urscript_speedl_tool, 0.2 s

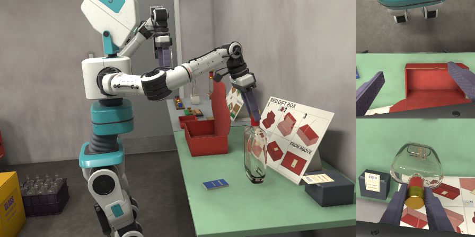R 269 293 1136, 33 94 5, -15 0 99, 34. L -74 145 1500, 0 100 0, -22 0 98, 128. Base. Camera 565, -2 24 97, 100 6 0

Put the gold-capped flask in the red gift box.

speedl(in_tool([-0.035, -0.001, -0.107, 0.00, 0.00, 0.00]), a=5) # right
rq_move(206) # right
speedl(in_tool([0.000, 0.000, 0.000, 0.00, 0.00, 0.00]), a=5) # left
rq_move(0) # left
set_base([0.000, 0.000, 0.00])
